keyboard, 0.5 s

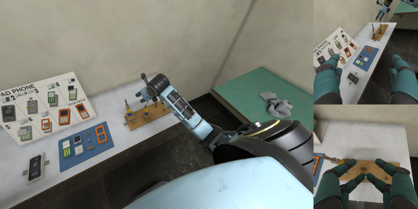R -61 511 455, -31 82 48, 84 -1 55, 41, tips 19 -28 131, 19 29 131, -19 8 128, -19 -8 128. L -449 336 -12, 28 55 79, 83 27 -49, 112, tips 19 66 131, 19 -66 131, -19 -66 131, -19 66 131. Base. Head -28 52. Camera 703, 0 79 61, 100 0 0

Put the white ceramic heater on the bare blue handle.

R> a4 s4 x1
